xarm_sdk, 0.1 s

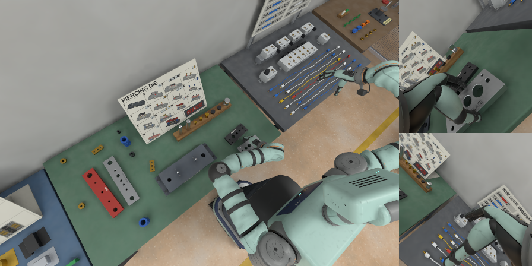R 377 -441 1183, 0 0 -100, 100 0 0, 81, tips 13 -10 103, 20 89 104, 5 90 105. L 388 -102 882, 0 1 -100, -100 0 0, 51, tips 13 -8 105, 20 -72 105, 5 -72 105. Base. Camera 355 367 1844, 24 -27 -93, -59 -80 8
right.set_servo_cartesian([377.2, -441.4, 1183.4, -179.9, -0.2, 90.0])
right.set_gripper_position(850)
right.move_thumb(12.6, -10.3, 103.3)
right.move_index(19.9, 88.9, 104.3)
right.move_middle(5.3, 89.6, 105.3)
left.set_servo_cartesian([388.1, -101.8, 881.5, -179.8, 0.4, -90.0])
left.set_gripper_position(541)
left.move_thumb(12.8, -7.9, 104.7)
left.move_index(19.8, -71.8, 105.1)
left.move_middle(4.9, -71.9, 105.1)
base.move(0.0, 0.0, 0.0)

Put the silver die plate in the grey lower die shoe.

right.set_servo_cartesian([376.4, -441.0, 1183.7, -179.9, -0.1, 90.0])
right.move_index(20.0, 88.9, 104.3)
right.move_middle(5.4, 89.6, 105.3)
left.set_servo_cartesian([395.4, -79.4, 921.5, -179.6, 0.4, -90.0])
left.set_gripper_position(384)
left.move_thumb(16.7, -51.6, 89.9)
left.move_index(18.0, -46.1, 100.2)
left.move_middle(4.4, -50.1, 99.2)
base.move(0.0, -0.1, 0.0)
